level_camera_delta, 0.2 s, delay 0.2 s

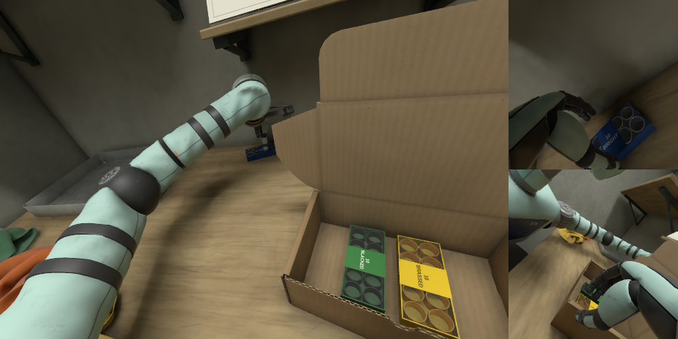R 227 187 16, -32 95 -6, -83 -25 49, 26, tips 12 20 105, 18 59 105, 3 59 105. L -38 282 550, -2 99 12, 13 12 -98, 65, tips 13 0 105, 17 -78 105, 3 -78 105. Base. Head 31 12. Camera 1127, -13 56 82, 97 22 0

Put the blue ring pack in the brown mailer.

R500500500500500500501t500500500i500500500m500501500 L502528501500499500498t500499500i500501500m500501500 E500500
